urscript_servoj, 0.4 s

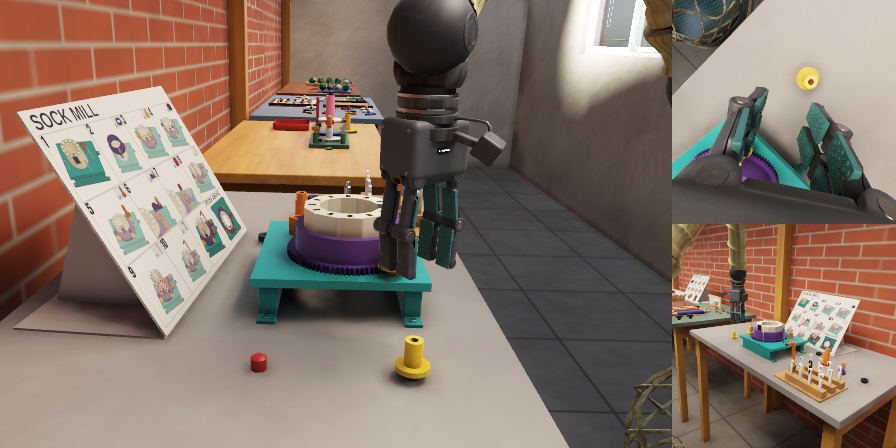R joints 144 -6 41 109 -28 -43 112, 584 150 129, -1 0 -100, 80 60 -1, 46. Torso joints 545. Base. Camera 657 751 346, 3 -95 -30, -100 -4 3
servoj([2.5097, -0.1041, 0.7234, 1.9088, -0.4954, -0.7481, 1.9621])
rq_move(150)
set_torso([0.545])
set_base([0.000, 0.000, 0.0000])

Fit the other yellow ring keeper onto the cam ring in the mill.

servoj([2.4316, -0.1859, 0.7630, 1.8530, -0.5479, -0.7129, 1.8934])
set_base([0.000, 0.000, -0.0005])
